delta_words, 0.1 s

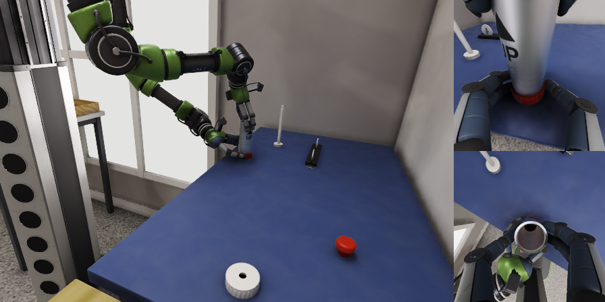R 78 243 887, 28 96 5, 24 -2 -97, 40, tips 0 -28 145, 12 28 146, -12 30 146. L 74 346 883, 91 35 -22, -27 10 -96, 48, tips 0 32 144, 12 -31 147, -12 -34 146. Base. Camera 366, 1 37 93, 100 -4 0

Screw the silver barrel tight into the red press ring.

R right 1 down 2 away 1 cw 33 close 15t500517495i500489497m500486497 L up 1 away 1 ccw 12 close 15t500484496i500513497m500516497 B500500500
